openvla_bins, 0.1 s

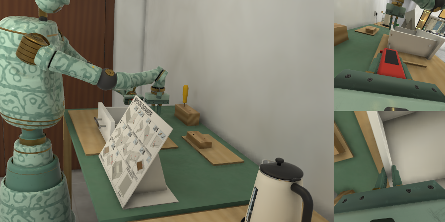R -57 31 1819, -9 96 28, -94 1 -35, 14. L -164 -27 2108, 32 41 -85, -94 2 -34, 42. Base. Camera 644, 7 -96 -28

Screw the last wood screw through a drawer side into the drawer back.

128 128 128 128 128 128 3 128 129 127 128 128 128 73 128 128 128
